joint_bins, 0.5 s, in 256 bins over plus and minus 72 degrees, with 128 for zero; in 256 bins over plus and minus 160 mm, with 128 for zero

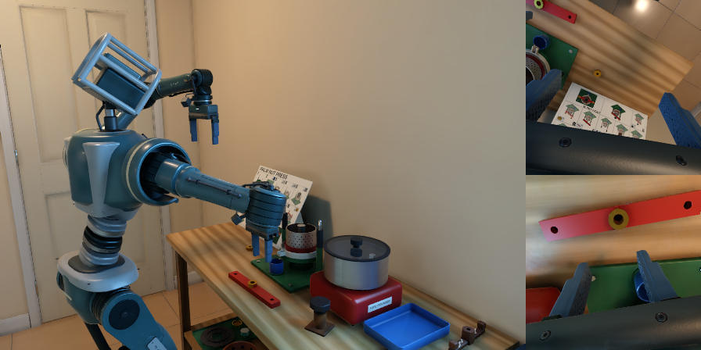R joints 55 74 -72 126 74 -83 58, 340 -304 119, 0 0 -100, 13 99 0, 52. L joints 129 12 -89 90 -52 98 -99, 352 -15 462, 0 0 -100, 0 100 0, 110. Torso joints 427. Base. Camera -492 -1146 640, 69 69 -22, 70 -71 -2

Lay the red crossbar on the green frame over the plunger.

120 123 116 132 111 138 145 120 128 128 128 128 128 128 128 255 128 128 128 128
